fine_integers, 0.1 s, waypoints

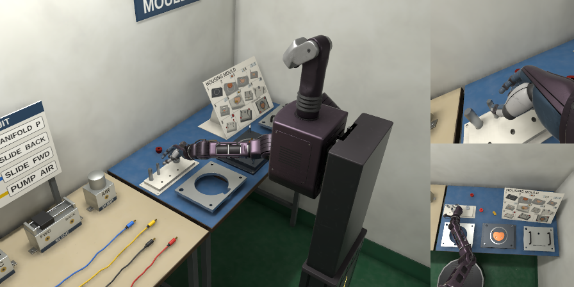R 653 -31 90, 53 63 -57, 77 -64 0, 14, tips 13 21 104, 13 58 105, 5 37 62, -8 33 56, -18 33 50. Base. Camera -301 880 1070, 50 -66 -57, -80 -60 0
65337,-3146,8986,-22464,-10507,-11760,1414,1269,2083,10448,1300,5817,10525,544,3698,6247,-800,3341,5563,-1754,3290,5016,0,0,0

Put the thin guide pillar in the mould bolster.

66505,-1804,6918,-22460,-10563,-11707,1651,1276,1911,10444,1292,5977,10525,540,3699,6217,-804,3334,5555,-1781,3293,4988,0,1,0
